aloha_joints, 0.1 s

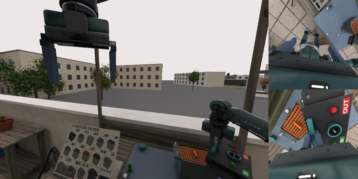R joints 61 84 -44 91 -93 107 74, 387 -527 264, 0 1 -100, -93 -37 0, 14. L joints 165 -3 -134 56 -10 111 -138, 352 20 607, 0 0 -100, 0 -100 0, 110. Torso joints 480. Base. Camera 118 -28 609, 95 -29 -14, -29 -96 0
[2.876, -0.049, -2.345, 0.980, -0.168, 1.932, -2.416, 1.00, 1.068, 1.458, -0.770, 1.584, -1.618, 1.873, 1.286, 0.12, 0.480, 0.000, 0.000, 0.000]

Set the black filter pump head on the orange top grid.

[2.877, -0.046, -2.345, 0.985, -0.167, 1.931, -2.416, 1.00, 1.129, 1.306, -0.756, 1.457, -1.740, 1.941, 1.651, 0.00, 0.480, 0.000, 0.000, 0.000]
